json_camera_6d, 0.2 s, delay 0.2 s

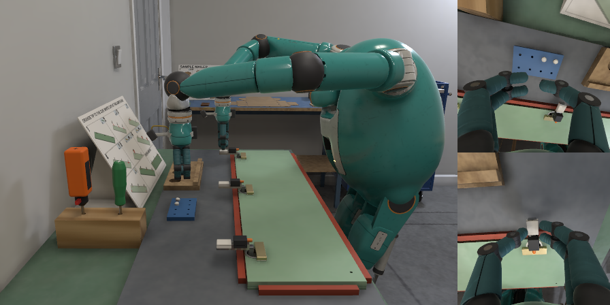R -21 -31 1482, 1 96 28, -1 -28 96, 18, tips 0 -18 145, 12 17 147, -12 17 147. L -122 63 1030, 0 96 28, -16 -27 95, 16, tips 0 17 130, 12 -16 131, -12 -16 131. Base. Camera 461, 1 -96 -27
{"right": {"position": [-0.021, -0.031, 1.482], "rotation": [-1.000, 0.008, -0.005, -0.007, -0.284, 0.959], "gripper": 0.018, "thumb": [0.000, -0.018, 0.145], "index": [0.012, 0.017, 0.147], "middle": [-0.012, 0.017, 0.147]}, "left": {"position": [-0.122, 0.063, 1.030], "rotation": [-0.987, 0.040, -0.155, -0.161, -0.273, 0.949], "gripper": 0.016, "thumb": [0.000, 0.017, 0.130], "index": [0.012, -0.016, 0.131], "middle": [-0.012, -0.016, 0.131]}, "base": [0.000, 0.000, 0.000]}

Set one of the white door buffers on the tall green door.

{"right": {"position": [-0.020, -0.060, 1.474], "rotation": [-1.000, 0.007, -0.005, -0.007, -0.284, 0.959], "gripper": 0.019, "thumb": [0.000, -0.019, 0.146], "index": [0.012, 0.018, 0.147], "middle": [-0.012, 0.017, 0.147]}, "left": {"position": [-0.133, 0.090, 1.056], "rotation": [-0.972, -0.069, 0.227, 0.237, -0.267, 0.934], "gripper": 0.016, "thumb": [0.000, 0.017, 0.129], "index": [0.012, -0.016, 0.131], "middle": [-0.012, -0.016, 0.131]}, "base": [0.000, 0.000, 0.000]}
